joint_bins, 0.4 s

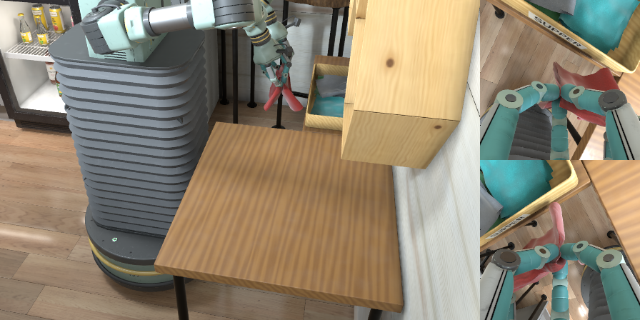R joints 108 10 -113 114 -128 77 57, 483 24 125, 39 9 -92, -79 -48 -39, 3, tips 0 -10 145, 8 3 144, -8 4 144. L joints 98 39 -102 127 -140 90 35, 482 132 126, 39 -10 -91, 79 -48 39, 2, tips 0 9 145, 8 -4 144, -7 -5 144. Torso joints 268. Base. Camera 626 -1296 846, -16 77 -62, 98 20 0

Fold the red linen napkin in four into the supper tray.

123 127 124 125 116 126 133 0 128 128 128 128 128 128 128 128 128 123 127 125 124 117 125 130 0 128 128 128 128 128 128 128 128 128 128 128 128 128
